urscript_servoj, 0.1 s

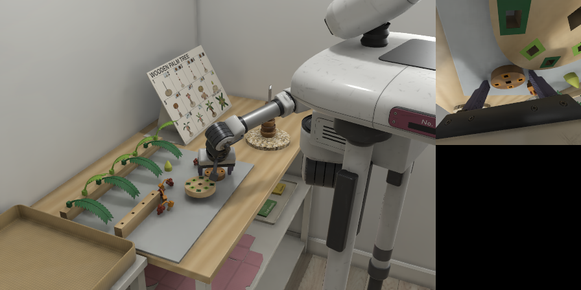R joints 67 99 -99 137 -120 90 -64, 658 -79 25, 40 -36 -84, 68 73 1, 84. Torso joints 560. Base. Camera -159 865 774, 57 -68 -46, -76 -64 -1
servoj([1.1652, 1.7351, -1.7251, 2.3869, -2.0908, 1.5765, -1.1188])
rq_move(61)
set_torso([0.560])
set_base([0.000, 0.000, 0.0000])

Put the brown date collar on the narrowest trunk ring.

rq_move(154)
